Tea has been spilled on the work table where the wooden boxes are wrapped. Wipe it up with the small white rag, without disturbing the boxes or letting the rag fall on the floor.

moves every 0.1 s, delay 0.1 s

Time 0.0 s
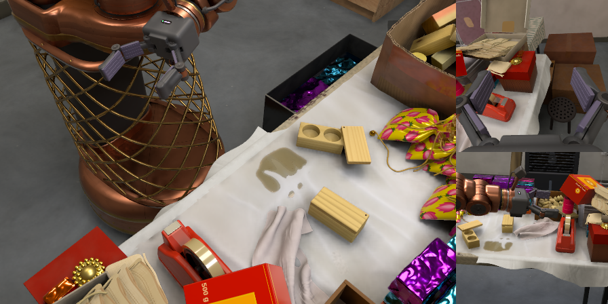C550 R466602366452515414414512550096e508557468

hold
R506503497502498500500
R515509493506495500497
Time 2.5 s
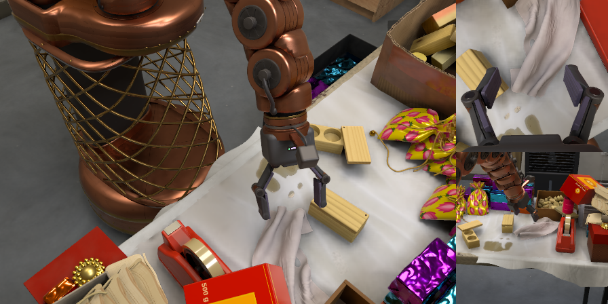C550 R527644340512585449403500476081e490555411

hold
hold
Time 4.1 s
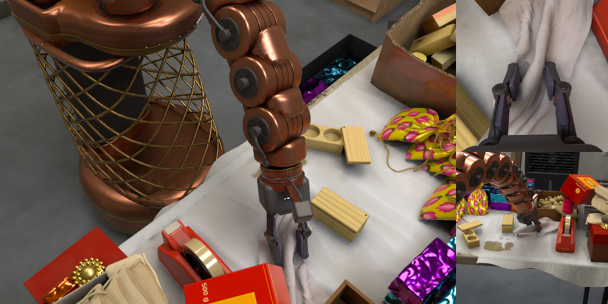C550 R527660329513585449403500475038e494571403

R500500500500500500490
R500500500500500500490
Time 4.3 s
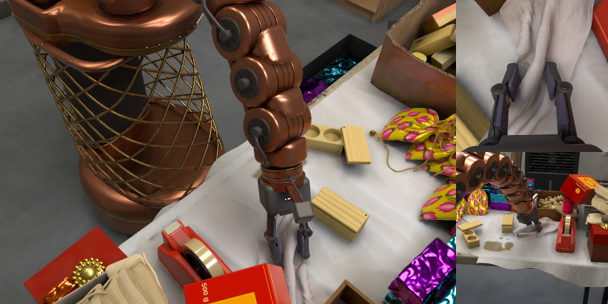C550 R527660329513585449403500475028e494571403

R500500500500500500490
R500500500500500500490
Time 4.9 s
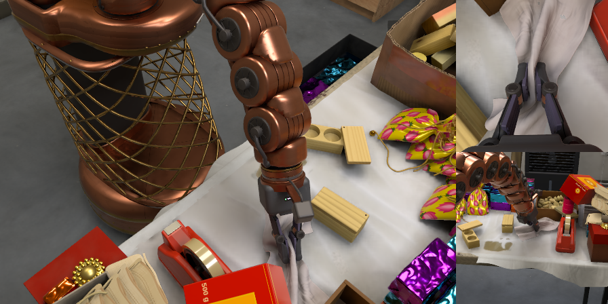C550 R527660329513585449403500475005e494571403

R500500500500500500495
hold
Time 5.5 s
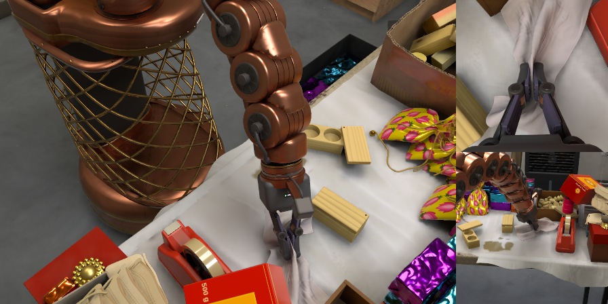C550 R526655331513585449403500475002e492566404

R489466519501499500500
R483470528502495500500
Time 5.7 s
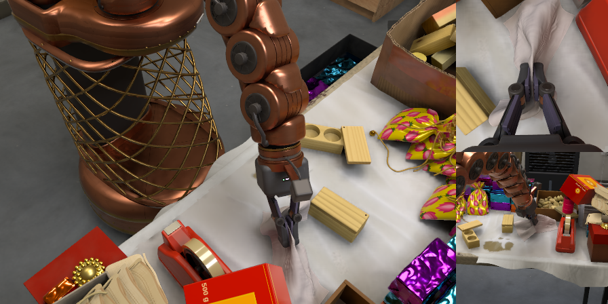C550 R524648335514585449403500475002e488559407

R480481534502491501500
R482490533503491501500
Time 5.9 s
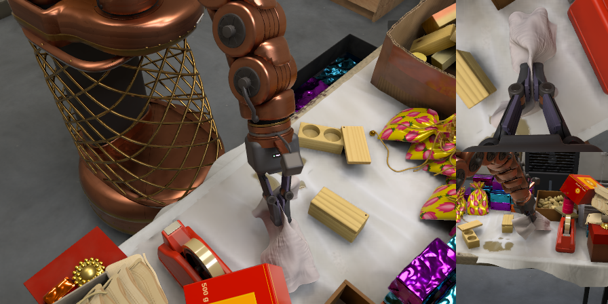C550 R520643342516585450405500469002e482551411

R486496526503493500500
R492499515502496500500
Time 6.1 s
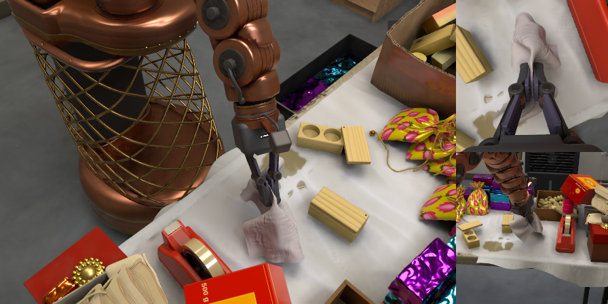C550 R517642347519586452407500464002e477548413

hold
hold
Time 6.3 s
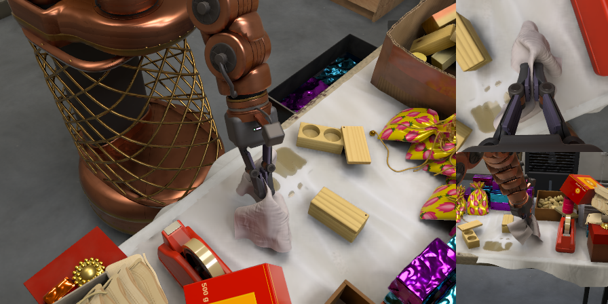C550 R516642349519586453407500462002e476547413

hold
hold
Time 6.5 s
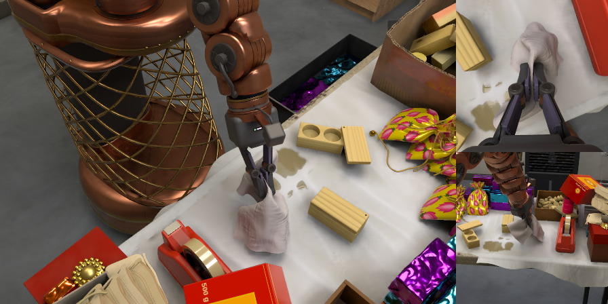C550 R516642349519586453407500462002e475548413

hold
hold
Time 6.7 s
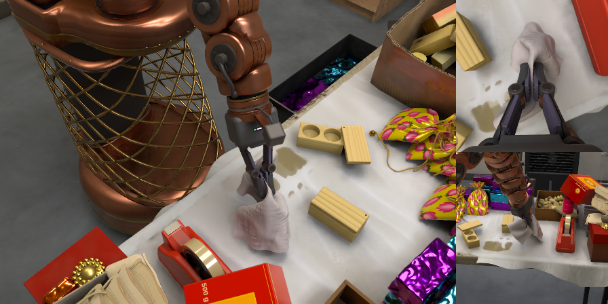C550 R516642349519586453407500462002e475548413

hold
hold
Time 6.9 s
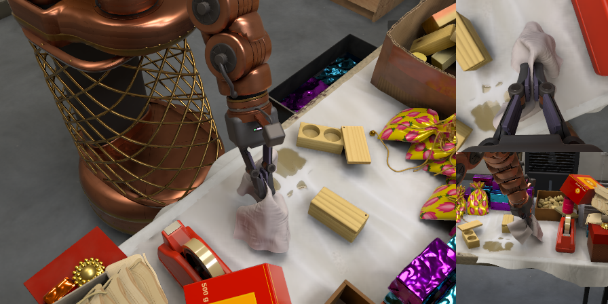C550 R516642349519586453407500462002e475548413

hold
hold
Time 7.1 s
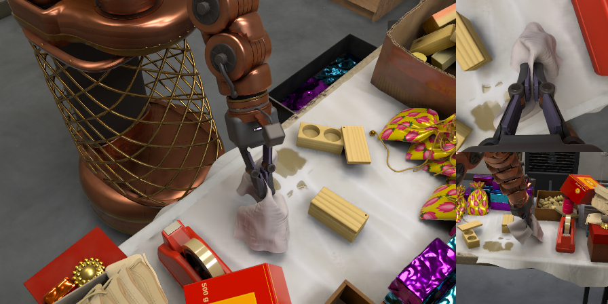C550 R516642349519586453407500463002e475548413

hold
hold
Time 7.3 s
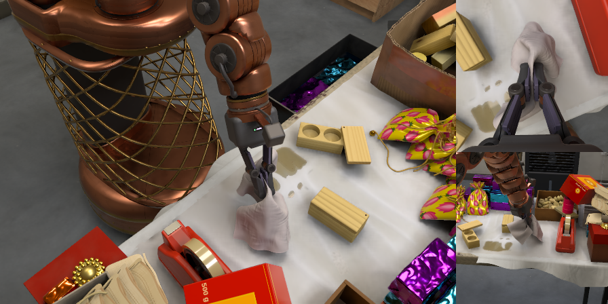C550 R516642349519586453407500463002e475548413

R496510510500495500500
R491521519501491500500
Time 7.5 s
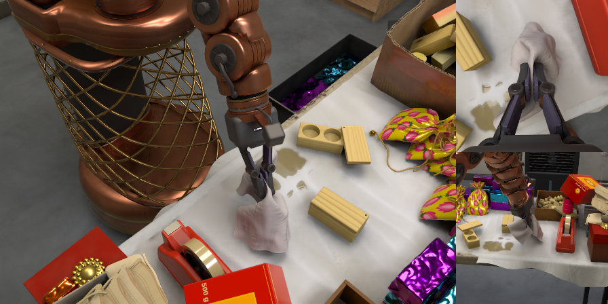C550 R515644350520586454408500460002e475548413

R489525523501490500500
R489527525501490500500
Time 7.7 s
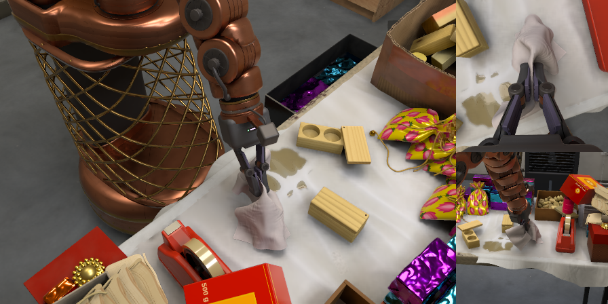C550 R513649355523586455411500454002e473549414

R489527525501489500500
R491526526501489500500
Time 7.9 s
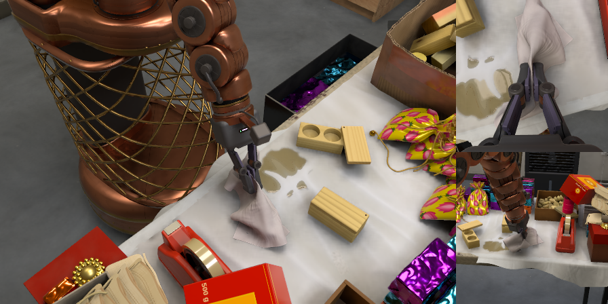C550 R511655360526587457415499447002e473551414

R499519527501492500500
R509512529502495500500
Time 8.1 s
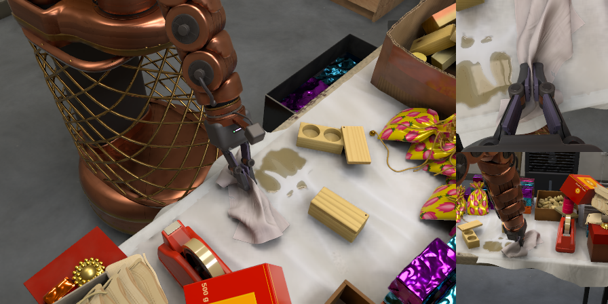C550 R510659366529587459419499442002e475552417

R519505530
R525503532
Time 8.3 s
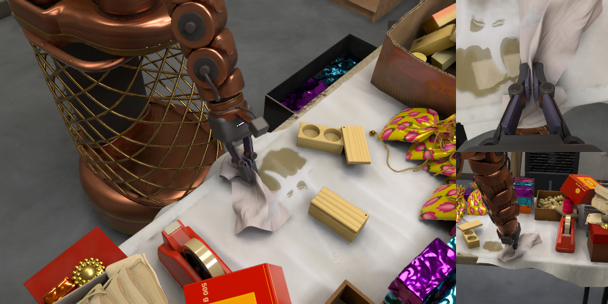C550 R514660373529587461420500440002e481551421

R527501532
R526501530
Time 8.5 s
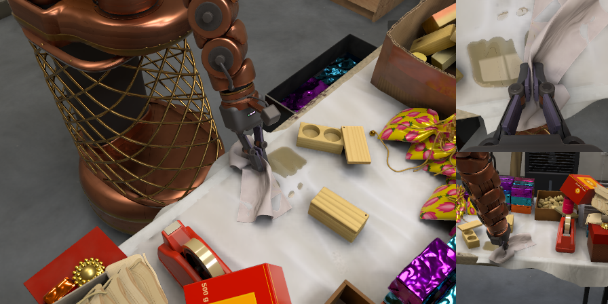C550 R519660380529587460420500440002e489551428

R525501523
R522501513
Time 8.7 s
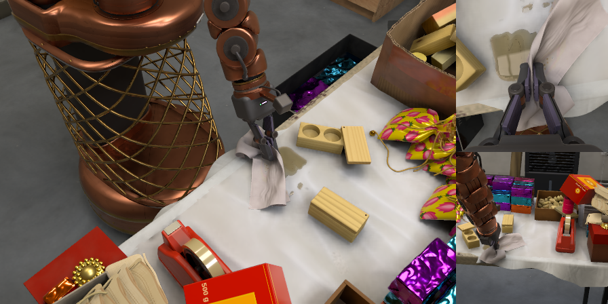C550 R525660385529587461420500440002e495551434

R511501496
R498500481
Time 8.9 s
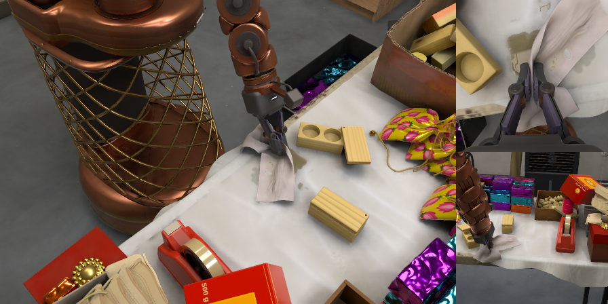C550 R528660385529587461420500440002e496551433

R485500471
R476501469
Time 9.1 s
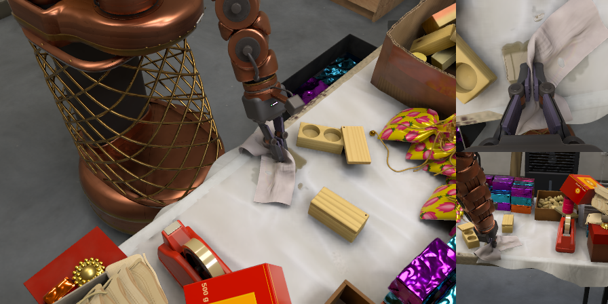C550 R525660379529587461420500440002e491552427

R472501469499500500500
R473500469
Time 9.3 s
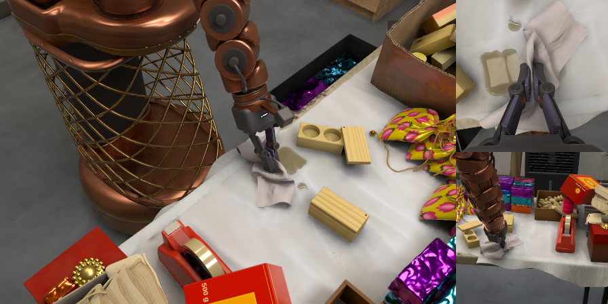C550 R519660372530587461420501440002e483553420

R479500470499500500500
R488500473
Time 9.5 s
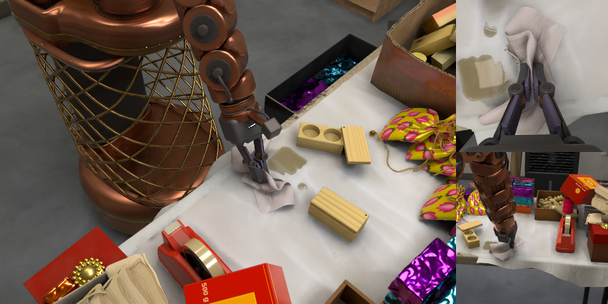C550 R514660366530587461420501440002e475554414

R503500486
R517500501
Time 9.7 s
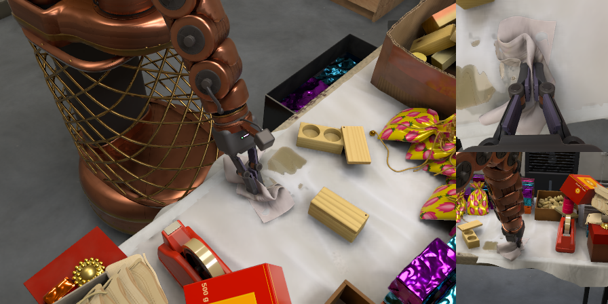C550 R514660362530587461420501440002e472556411

R527500515
R528500526
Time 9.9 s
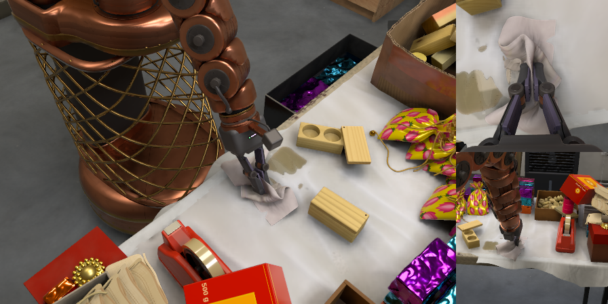C550 R520660365530587460420500440002e479555414

R527501531500500500500
R527501531
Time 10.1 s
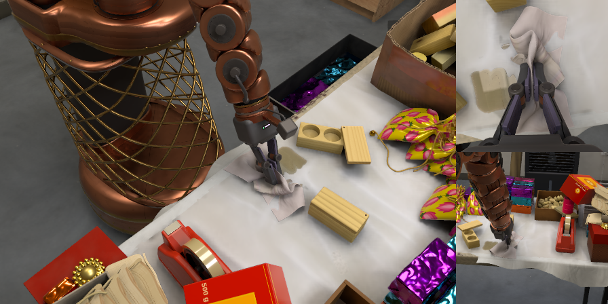C550 R525660372529587460420500440002e489554421

R528500524
R526500513
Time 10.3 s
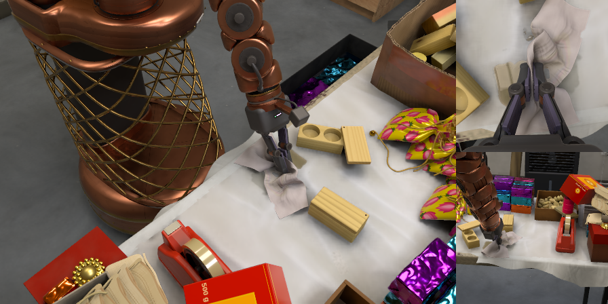C550 R531660378529587460420499440002e495553427

R515500497
R501500484
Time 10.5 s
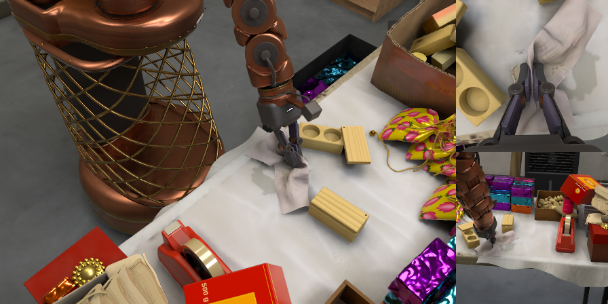C550 R534660379529587460420499440002e497553428

R486500475
R476500470
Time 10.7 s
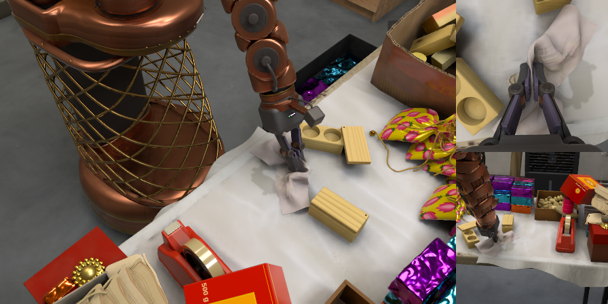C550 R532660373530587461420500440002e491555421

R472500468499500500500
R475500468
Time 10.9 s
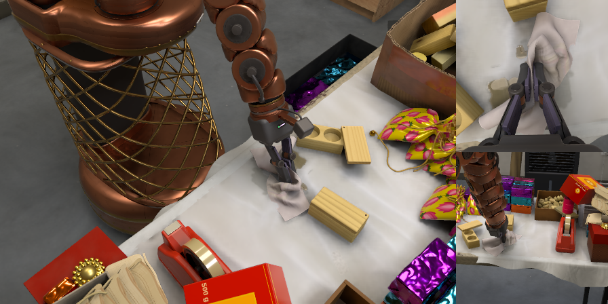C550 R526660366530587461420501440002e483556415

R485499471499500500500
R497499477
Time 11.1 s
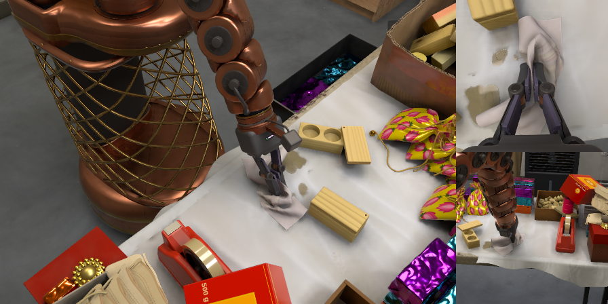C550 R523660360530587461420501440002e475559410

R513499489
R526499503
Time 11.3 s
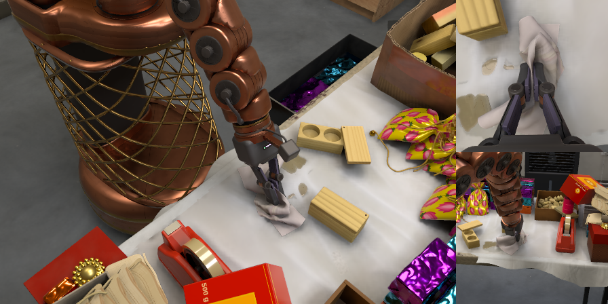C550 R524660357530587461420501440002e475561409

R533498516
R532499525
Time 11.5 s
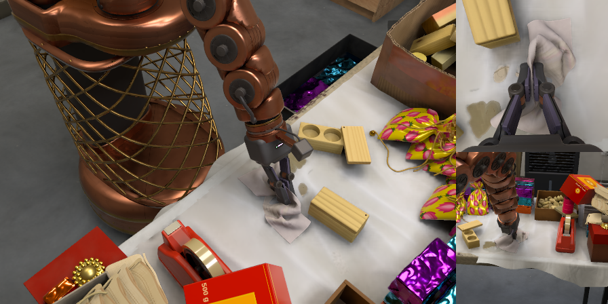C550 R531660360530587460420500440002e483560412

R528500531
R524500534
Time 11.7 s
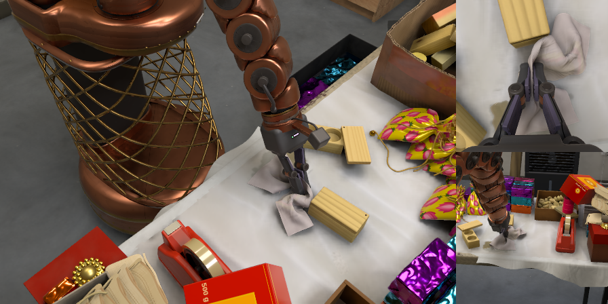C550 R537660366529587460420499440002e491558417

R515499533
R503499530
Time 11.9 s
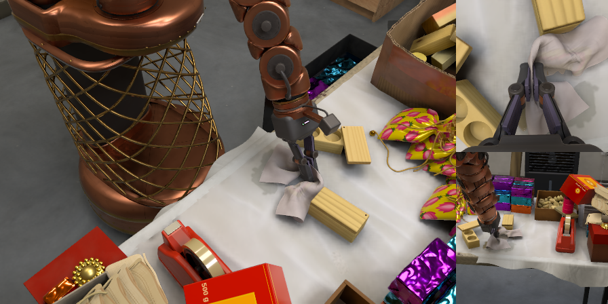C550 R541660374530586459420499440002e498556423

R487500525
R474500520502500500500
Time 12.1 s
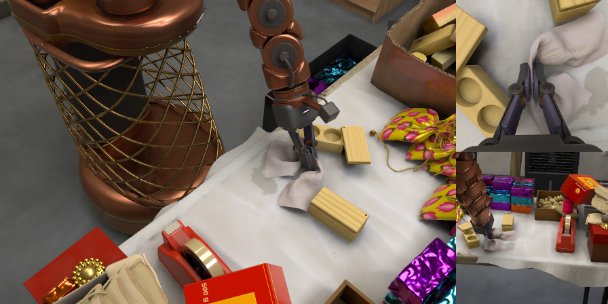C550 R539660379530586459420499440002e500554429

R472501525
R478500530502500501500
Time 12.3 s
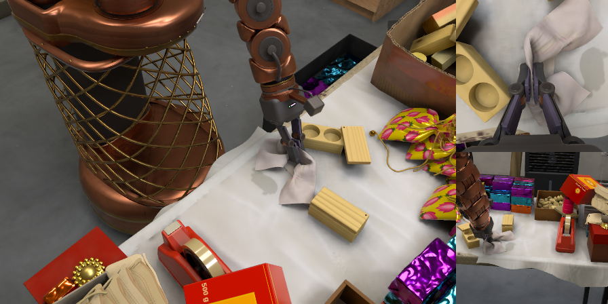C550 R532660384530587460420500440002e499552434

R482500528
R484500518502500501500e491493508
